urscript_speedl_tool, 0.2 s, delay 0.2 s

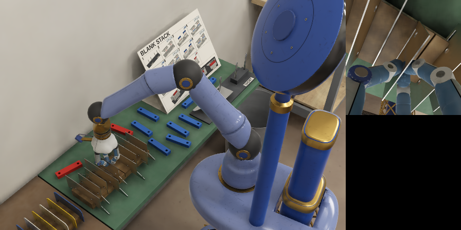R -250 1290 1079, 1 100 0, 61 -1 79, 0, tips 0 -8 146, 5 3 146, -5 3 145. Base. Camera 1379, -1 70 72, 100 1 0

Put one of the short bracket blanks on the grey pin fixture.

speedl(in_tool([0.004, 0.004, -0.151, 0.00, 0.00, 0.00]), a=5)
rq_move(189)
set_thumb([0.000, 0.000, 0.000])
set_index([0.000, 0.000, 0.000])
set_middle([0.000, 0.000, 0.000])
set_base([0.000, 0.000, 0.00])
